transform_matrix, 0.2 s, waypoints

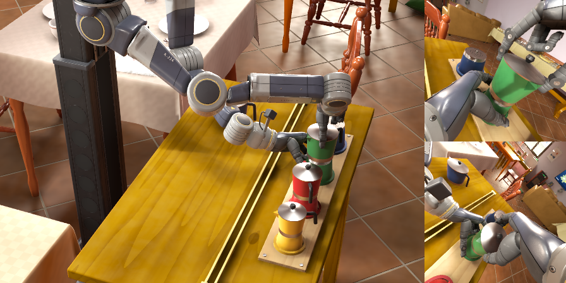R 589 -8 148, 1 1 -100, -23 97 1, 73, tips 15 6 124, 24 93 126, 6 93 125, -10 43 56, -22 42 51. L 584 -4 47, 83 -30 -48, -34 -94 0, 91, tips 15 7 124, 24 -100 126, 6 -100 125, -10 -40 66, -22 -39 59. Base. Camera 827 -1453 1159, -29 76 -59, 93 36 0
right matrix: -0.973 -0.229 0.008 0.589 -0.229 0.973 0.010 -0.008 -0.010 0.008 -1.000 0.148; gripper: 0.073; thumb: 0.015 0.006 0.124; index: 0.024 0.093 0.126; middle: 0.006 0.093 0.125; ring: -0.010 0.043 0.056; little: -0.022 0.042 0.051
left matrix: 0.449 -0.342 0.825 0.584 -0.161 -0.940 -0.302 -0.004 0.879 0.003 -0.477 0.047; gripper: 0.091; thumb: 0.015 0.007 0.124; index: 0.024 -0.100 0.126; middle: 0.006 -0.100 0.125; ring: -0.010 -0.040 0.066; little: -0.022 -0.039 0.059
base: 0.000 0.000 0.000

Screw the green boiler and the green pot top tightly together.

right matrix: -0.973 -0.230 0.008 0.589 -0.230 0.973 0.010 -0.008 -0.010 0.008 -1.000 0.144; gripper: 0.058; thumb: 0.018 0.052 0.114; index: 0.021 0.068 0.125; middle: 0.006 0.068 0.121; ring: -0.010 0.042 0.056; little: -0.021 0.041 0.051
left thumb: 0.015 0.006 0.124; little: -0.021 -0.039 0.060
